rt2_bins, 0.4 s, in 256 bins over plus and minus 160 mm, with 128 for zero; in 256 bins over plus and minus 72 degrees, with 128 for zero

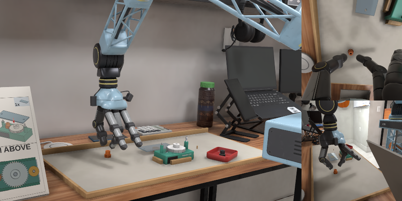R 766 144 73, -5 0 -100, -100 8 5, 26, tips 0 -25 176, 30 122 160, 0 24 178, -30 123 158. Base. Camera -203 962 422, 68 -71 -16, -72 -70 5

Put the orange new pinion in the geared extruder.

0 128 127 109 128 128 124 211 128 128 128 128 128 128 128 128 128 128 128 128 128 128 128
